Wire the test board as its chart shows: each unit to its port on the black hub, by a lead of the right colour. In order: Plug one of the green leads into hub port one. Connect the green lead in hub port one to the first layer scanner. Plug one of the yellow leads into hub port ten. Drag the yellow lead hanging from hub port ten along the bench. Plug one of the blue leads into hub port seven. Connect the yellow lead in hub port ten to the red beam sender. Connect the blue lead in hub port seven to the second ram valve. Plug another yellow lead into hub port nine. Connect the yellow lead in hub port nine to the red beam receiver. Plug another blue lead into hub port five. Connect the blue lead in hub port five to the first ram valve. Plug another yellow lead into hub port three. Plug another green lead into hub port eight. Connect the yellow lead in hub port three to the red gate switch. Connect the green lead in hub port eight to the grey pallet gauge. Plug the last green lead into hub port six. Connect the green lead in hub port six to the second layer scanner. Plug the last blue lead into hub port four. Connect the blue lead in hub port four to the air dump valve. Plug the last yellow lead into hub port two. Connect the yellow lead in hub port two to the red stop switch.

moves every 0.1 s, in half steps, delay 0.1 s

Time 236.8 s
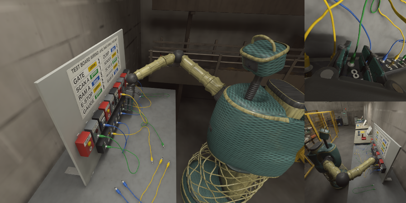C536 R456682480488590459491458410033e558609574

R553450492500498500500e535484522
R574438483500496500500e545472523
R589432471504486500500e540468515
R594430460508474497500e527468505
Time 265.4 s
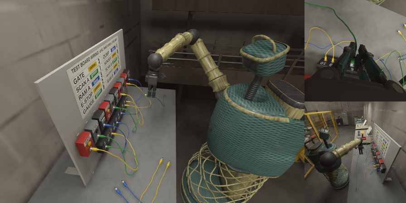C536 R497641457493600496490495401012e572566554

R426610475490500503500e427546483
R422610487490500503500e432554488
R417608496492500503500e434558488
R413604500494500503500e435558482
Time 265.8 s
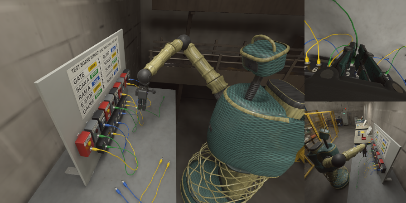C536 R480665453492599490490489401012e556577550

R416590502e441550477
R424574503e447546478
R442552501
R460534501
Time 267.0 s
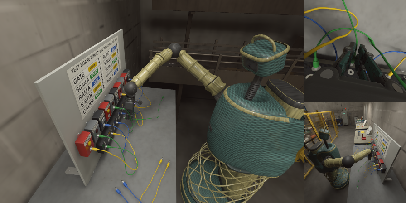C536 R461683454491599489490488401012e543588544

hold
hold
R485498494
R470496487
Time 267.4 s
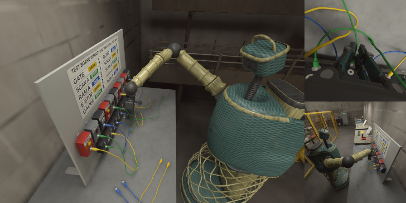C536 R460683453491599489490488401012e542588543

R471498491
R478498499
R482498502e492512499
R482498502
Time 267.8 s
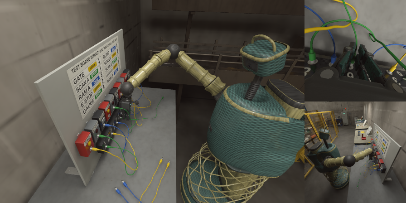C536 R454682452491599489490488401012e540590541

R480500502
R478500501
R480500500
hold
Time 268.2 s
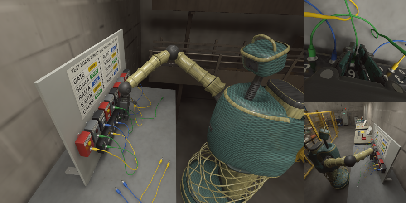C536 R452682453493599489490488401012e538591539

hold
hold
hold
R496500498
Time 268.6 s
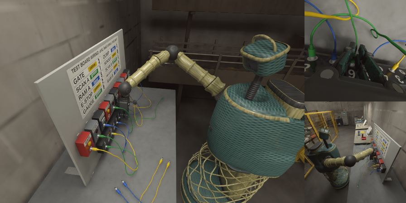C536 R452682453493599489490488401012e538591539

R502500498
R504500498
hold
hold
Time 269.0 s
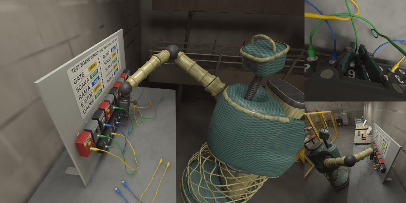C536 R452683453491599489490488401012e539590540

hold
hold
R502500498500498500521
hold
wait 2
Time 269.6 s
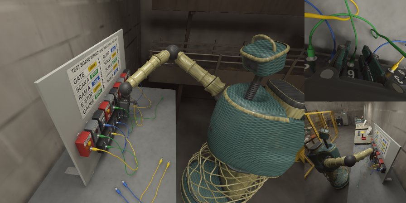C536 R452683452491599489490488401033e539590540

R502498500
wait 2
R500500500
hold
R506494501
R516480502
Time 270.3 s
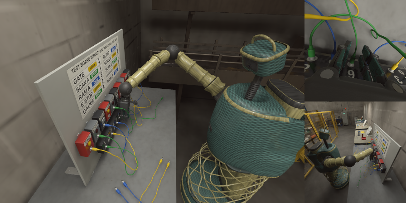C536 R453682453491599489490488401033e539590540

R535464506e527482521
R558448509e542472533
R575436517500504498500e557460541
R587430524500512498500e568452544
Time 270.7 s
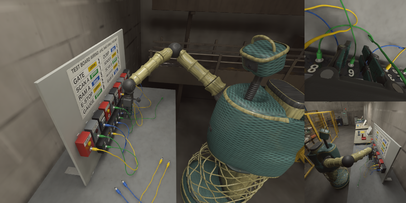C536 R462674455491599489490488401033e548583547

R592430529502520498500e576450545
R593432533502530496500e581450541
R591436539501542494500e585450536
R588440546503550494500e586452532
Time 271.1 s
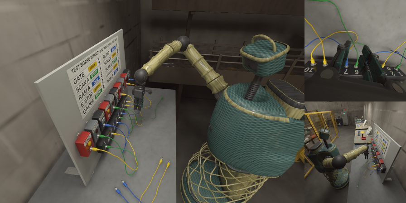C536 R482659462490599491471488405033e567572557

R583444550503552494500e588460532
R580450559501554492500e591468535
R577454567501556492500e593476539
R574460576501556492500e594486543
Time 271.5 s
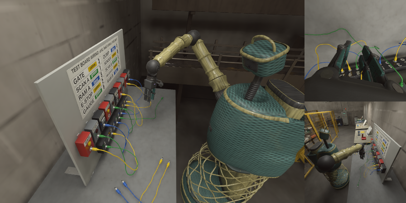C536 R501647474491599495436491424033e587565565

R568470582501554492500e594498547
R559482590501554494500e587516554
R552496596499556494500e569556574
R542510602499556492500e549598593
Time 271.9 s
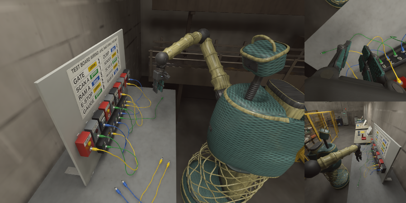C536 R515641493493600498410493457033e606571579

R531526605499556492500e537618592
R522540602499554494500e534620581
R517552595500554496500e536612566
R513562591498554496500e540596550
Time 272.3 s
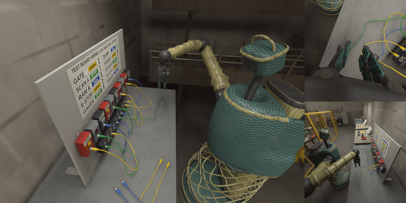C536 R521648515496600497400496497033e615597597

R508574586498550496500e541584539
R506584580500542496500e539582536
R505592574500532498500
R506600568500520498500
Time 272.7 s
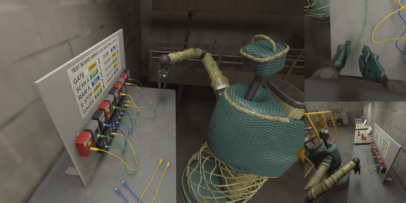C536 R523665534498600495405499531033e624616606

R509600557500510500500
R509596543
R510580529
R506558515
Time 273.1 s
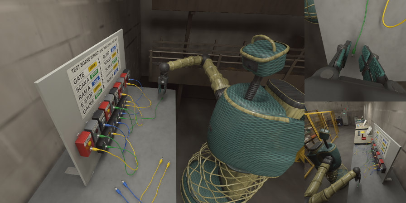C536 R525687546498600495407500538033e630631609

R503532506502500500500
R502512502
hold
hold
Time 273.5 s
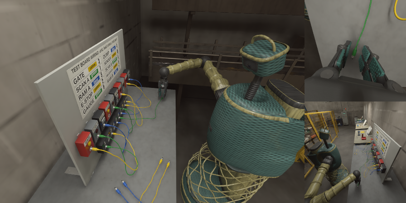C536 R525693547498600496407500538033e631633610

hold
R496516498500500500490
R494534499
R496540498
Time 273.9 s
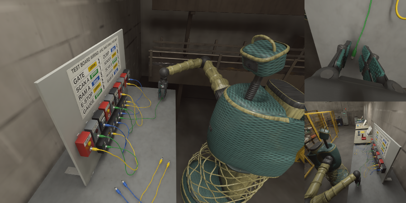C536 R525697547498600496407500538023e630633610

R500536500
R502526500
R500518498
R500508498
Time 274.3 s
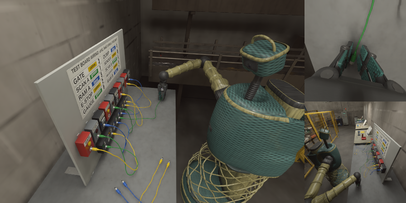C536 R525703547498600496407500538023e629633610

R500504498
hold
R500504498500502500490
R500504498500502500490
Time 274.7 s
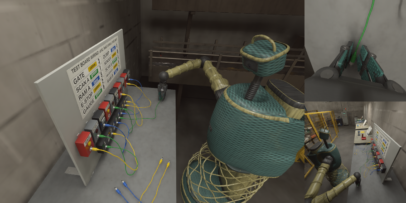C536 R525703547498600496408499538022e629633610

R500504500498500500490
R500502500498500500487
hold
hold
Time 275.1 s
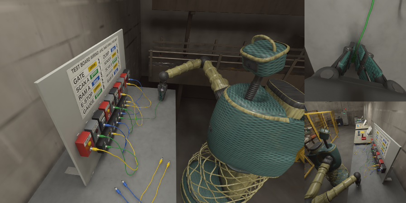C536 R525703547498600496408500538012e629633610

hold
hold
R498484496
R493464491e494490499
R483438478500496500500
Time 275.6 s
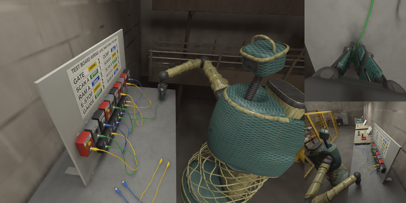C536 R524699546498600496408500538012e629632609

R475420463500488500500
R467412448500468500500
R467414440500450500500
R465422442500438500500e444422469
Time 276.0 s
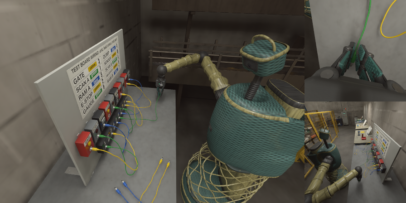C536 R517681536499600496401499516013e618615604

R465432446500430500500e444438469
R465438446498428500500e444444467
R463438444498430498500e443446465
R459440443500430500500e439448461
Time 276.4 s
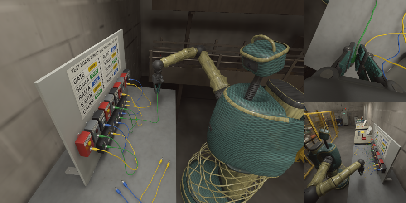C536 R510666524502600496407500463012e605601597

R455446443500430500500e439454459
R451448443500430500500e436460457
R447452446498430500500e434466456
R439456447498430500500e432470454
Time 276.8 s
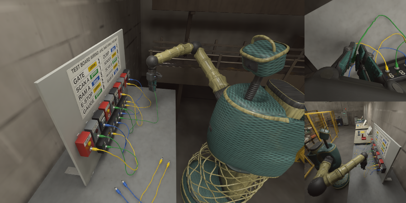C536 R499655511504600497440500420012e591591587

R433462450500430502500e430476450
R420468451500436502500e423480445
R408474453500448502500e418484439
R401484462500468502500e420490439
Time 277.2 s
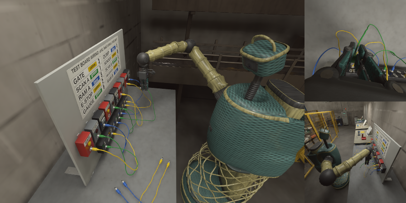C536 R481647501505600499484500401012e573586574

R404494473500486502500e431496442
R426500487e451500458
R451500496e471504477
R478498501e489502491
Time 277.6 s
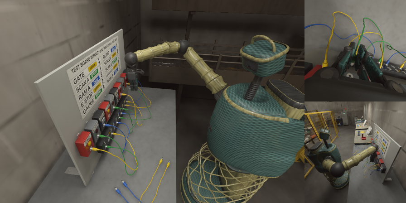C536 R464646497505600500490500400012e561586564

R494500501
hold
hold
hold
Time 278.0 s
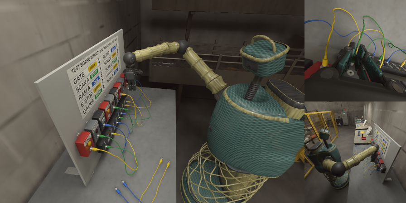C536 R464646497504600500490500401012e561586564

hold
R487496495
R477494493
R475496493
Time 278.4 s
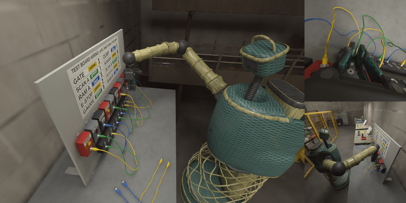C536 R461646496504600500490500401012e559586562

R480498498
R484500502
R482500502
R480498502
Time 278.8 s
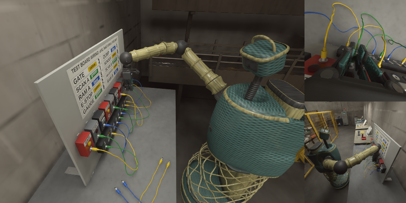C536 R457646496505600500490500400012e556586559

R480500502
R482500502
hold
hold
